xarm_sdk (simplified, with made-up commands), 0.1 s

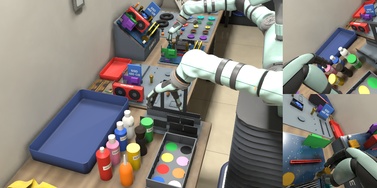R 602 -385 64, -1 -1 -100, 74 68 -1, 15, tips 13 26 104, 20 53 105, 5 53 105. L 424 407 234, -6 0 -100, -100 -1 6, 81, tips 13 10 103, 18 -89 104, 3 -90 105. Base. Camera 216 1151 841, 30 -76 -58, -94 -34 -4
right.set_servo_cartesian([601.8, -385.5, 64.0, -179.2, 0.0, 132.6])
right.set_gripper_position(154)
right.move_thumb(12.9, 25.6, 104.4)
right.move_index(19.7, 53.2, 105.1)
right.move_middle(4.9, 52.5, 105.5)
left.set_servo_cartesian([424.4, 406.6, 233.9, 176.6, 0.0, -89.7])
left.set_gripper_position(850)
left.move_thumb(12.7, 10.3, 103.3)
left.move_index(17.8, -89.0, 104.3)
left.move_middle(3.4, -89.5, 105.3)
base.move(0.0, 0.0, 0.0)

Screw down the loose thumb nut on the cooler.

right.set_servo_cartesian([602.2, -384.5, 63.8, -179.8, 0.0, 148.4])
right.set_gripper_position(125)
right.move_thumb(12.9, 24.4, 104.4)
right.move_index(19.7, 49.2, 105.1)
right.move_middle(5.4, 50.0, 105.5)
left.set_servo_cartesian([424.6, 406.5, 233.8, 176.6, 0.0, -89.7])
base.move(0.0, -0.1, 0.0)
